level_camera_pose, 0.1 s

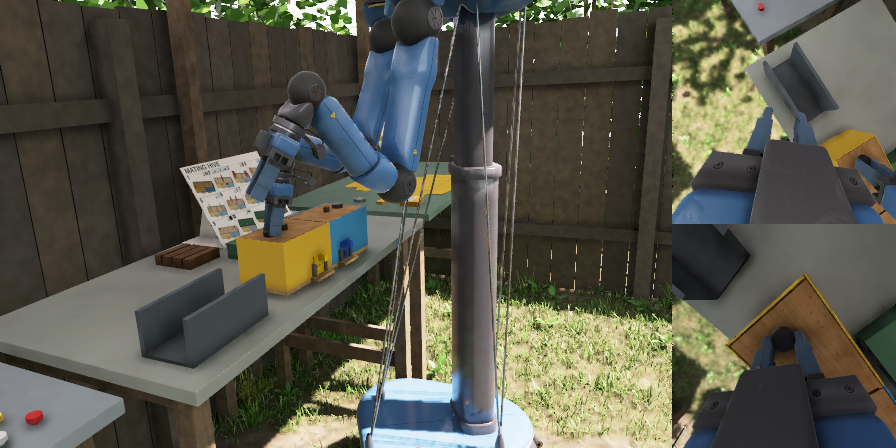R -183 351 1337, -18 98 -10, -49 0 87, 32. L -169 199 1055, -50 85 -19, -36 0 93, 32. Base. Camera 505, -1 25 97, 100 6 0
R454588584482598490451500587032 L458550514450585481464500593032 B500500500

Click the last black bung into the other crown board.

R454588584482598490451500587000 L457550514450585481464500593032
